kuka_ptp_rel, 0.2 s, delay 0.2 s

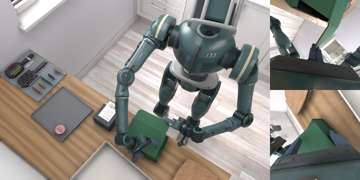R joints 76 11 -104 40 136 -73 -34, 531 -30 101, -32 56 -76, 66 -45 -61, 97. L joints 20 24 -36 103 88 -75 54, 350 -18 149, -22 -86 -45, 38 -50 78, 0. Torso joints 496. Base. Camera 919 97 1380, -45 -25 -86, -48 88 0

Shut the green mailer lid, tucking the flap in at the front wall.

R: PTP_REL {A1 -0.05, A2 -0.11, A3 0.01, A4 -0.26, A5 0.03, A6 -0.11, A7 -0.10}
R: GRIP(95.8)
L: PTP_REL {A1 1.08, A2 -0.47, A3 -1.00, A4 -2.06, A5 -2.17, A6 0.53, A7 -2.97}
L: GRIP(5.2)
